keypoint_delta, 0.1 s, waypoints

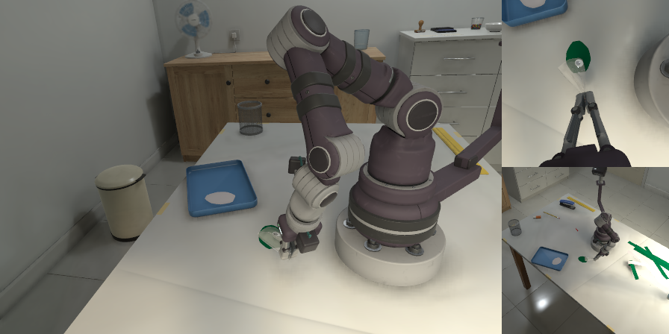R 39 357 401, -12 89 44, 96 0 27, 2. Camera 1147, -3 45 89, 100 6 0

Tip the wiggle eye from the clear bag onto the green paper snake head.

R500500500504500501495500498
